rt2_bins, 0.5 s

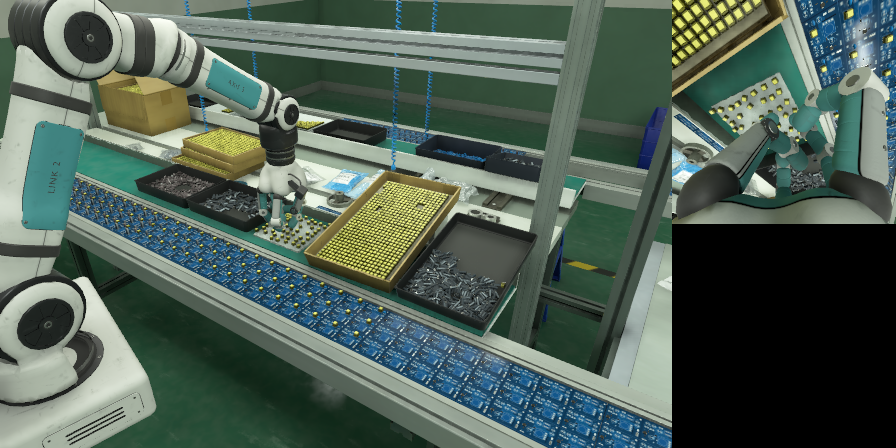R 559 141 53, 0 0 -100, -42 91 0, 30, tips 0 28 100, 26 -9 109, 9 12 147, -16 21 108, -14 -5 147. Base. Camera 77 -656 565, 54 69 -49, 78 -62 -2

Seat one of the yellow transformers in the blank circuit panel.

0 118 172 128 127 128 194 207 128 128 128 128 128 128 128 128 128 128 128 128 128 128 128 128 128 128
